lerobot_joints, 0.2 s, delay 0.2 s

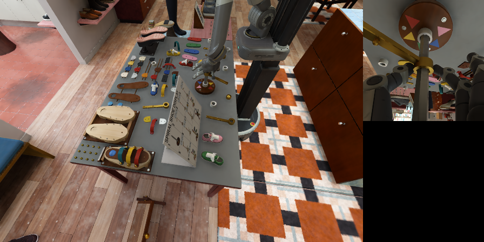R joints -22 35 31 126 -67 67 63, 381 186 152, 6 -49 -87, 99 16 -2, 35, tips 0 -31 175, 30 95 177, 0 28 177, -30 94 177. Torso joints 826. Base. Camera 481 1066 858, 6 -54 -84, -100 -8 -1
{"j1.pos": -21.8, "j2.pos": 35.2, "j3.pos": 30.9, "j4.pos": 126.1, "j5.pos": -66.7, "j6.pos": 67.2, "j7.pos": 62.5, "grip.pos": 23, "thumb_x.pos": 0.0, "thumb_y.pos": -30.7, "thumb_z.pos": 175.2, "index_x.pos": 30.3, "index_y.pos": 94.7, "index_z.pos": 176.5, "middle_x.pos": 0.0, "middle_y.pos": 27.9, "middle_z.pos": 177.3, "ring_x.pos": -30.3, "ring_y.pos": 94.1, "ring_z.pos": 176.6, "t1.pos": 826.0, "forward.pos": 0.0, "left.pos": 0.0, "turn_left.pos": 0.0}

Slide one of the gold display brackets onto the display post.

{"j1.pos": -25.1, "j2.pos": 45.6, "j3.pos": 26.3, "j4.pos": 124.2, "j5.pos": -73.3, "j6.pos": 60.8, "j7.pos": 72.8, "grip.pos": 13, "thumb_x.pos": 0.0, "thumb_y.pos": -1.2, "thumb_z.pos": 163.4, "index_x.pos": 30.3, "index_y.pos": 94.4, "index_z.pos": 176.7, "middle_x.pos": 0.0, "middle_y.pos": -15.3, "middle_z.pos": 156.7, "ring_x.pos": -30.3, "ring_y.pos": 94.1, "ring_z.pos": 176.6, "t1.pos": 827.1, "forward.pos": -0.1, "left.pos": 0.0, "turn_left.pos": 0.0}
